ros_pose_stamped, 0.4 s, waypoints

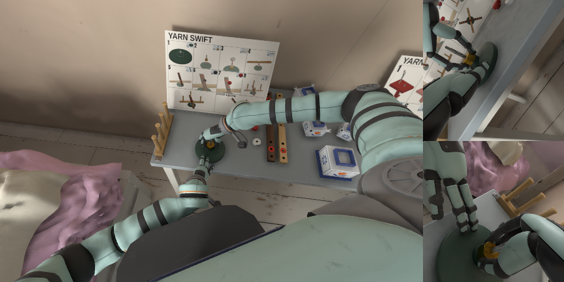R 426 -150 40, 0 0 -100, 36 93 0, 20, tips 13 23 104, 19 56 105, 3 55 105. L 323 -72 1, 9 11 -99, -86 52 -2, 24, tips 46 -87 63, 22 -121 81, 4 -128 85. Base. Camera 111 -18 671, 45 -19 -87, -33 -94 4
right_pose: {position: {x: 0.4256, y: -0.1503, z: 0.0401}, orientation: {x: -0.182, y: -0.983, z: 0.002, w: 0.002}}
right_gripper: {position: 0.0196}
right_thumb: {thumb_x: 0.0131, thumb_y: 0.0232, thumb_z: 0.1043}
right_index: {index_x: 0.0189, index_y: 0.0555, index_z: 0.1053}
right_middle: {middle_x: 0.0030, middle_y: 0.0553, middle_z: 0.1047}
left_pose: {position: {x: 0.3229, y: -0.0720, z: 0.0006}, orientation: {x: -0.491, y: 0.868, z: 0.025, w: 0.068}}
left_gripper: {position: 0.0244}
left_thumb: {thumb_x: 0.0461, thumb_y: -0.0875, thumb_z: 0.0627}
left_index: {index_x: 0.0223, index_y: -0.1206, index_z: 0.0808}
left_middle: {middle_x: 0.0036, middle_y: -0.1283, middle_z: 0.0854}
base: {forward: 0.0000, left: 0.0000, turn_left: 0.000}

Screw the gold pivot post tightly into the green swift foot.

right_pose: {position: {x: 0.4263, y: -0.1491, z: 0.0415}, orientation: {x: -0.305, y: -0.952, z: -0.001, w: -0.001}}
right_gripper: {position: 0.0043}
right_thumb: {thumb_x: 0.0151, thumb_y: 0.0477, thumb_z: 0.0948}
right_index: {index_x: 0.0169, index_y: 0.0391, index_z: 0.0993}
right_middle: {middle_x: 0.0039, middle_y: 0.0479, middle_z: 0.1022}
left_pose: {position: {x: 0.3228, y: -0.0691, z: -0.0031}, orientation: {x: -0.495, y: 0.866, z: 0.036, w: 0.062}}
left_gripper: {position: 0.0096}
left_index: {index_x: 0.0223, index_y: -0.1207, index_z: 0.0810}
left_middle: {middle_x: 0.0006, middle_y: -0.1168, middle_z: 0.0954}
